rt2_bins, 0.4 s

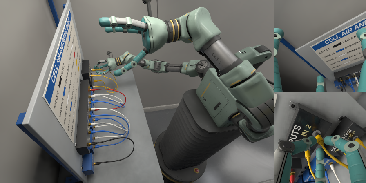R 741 -444 1065, 94 0 -33, -33 1 -94, 19, tips 0 -17 146, 15 9 147, -15 9 147. L 655 40 1536, 98 0 -17, 0 -100 0, 142, tips 0 82 147, 71 -41 147, -71 -41 147. Base. Camera 675 392 1732, -20 -64 -74, -97 21 8

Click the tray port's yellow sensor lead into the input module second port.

0 130 129 125 129 98 127 222 128 128 128 128 128 128 128 128 128 128 128 128 128 128 128 0 128 128 128 128 128 128 128 128 128 128 128 128
